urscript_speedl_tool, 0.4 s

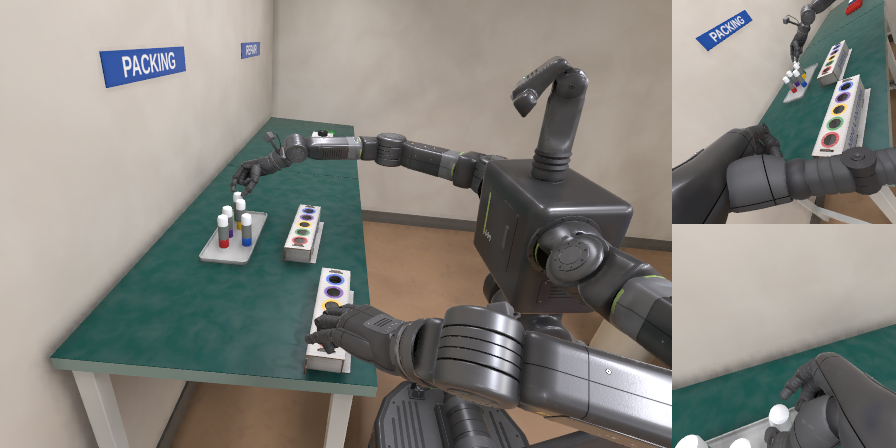R -259 458 1038, -40 77 -51, -79 0 61, 20, tips 15 23 124, 15 72 125, 7 43 75, -10 40 66, -21 39 60. L 69 399 350, -15 97 19, 61 24 -75, 76, tips 116 9 52, 23 -81 105, 4 -84 112, -13 -79 106, -32 -103 103. Base. Camera 1366, 5 46 88, 99 -10 0

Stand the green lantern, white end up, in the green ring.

speedl(in_tool([-0.018, 0.001, 0.023, 0.00, 0.00, 0.00]), a=5) # right
rq_move(230) # right
set_thumb([0.000, 0.012, 0.000]) # right
set_index([0.000, -0.017, 0.000]) # right
set_middle([0.000, 0.000, 0.000]) # right
set_ring([0.000, 0.000, 0.000]) # right
set_little([0.000, 0.000, 0.000]) # right
speedl(in_tool([0.000, 0.000, 0.000, 0.00, 0.00, 0.00]), a=5) # left
rq_move(51) # left
set_thumb([0.000, 0.000, 0.000]) # left
set_index([0.000, 0.000, 0.000]) # left
set_middle([0.000, 0.000, 0.000]) # left
set_ring([0.000, 0.000, 0.000]) # left
set_little([0.000, 0.000, 0.000]) # left
set_base([0.000, 0.000, 0.000])
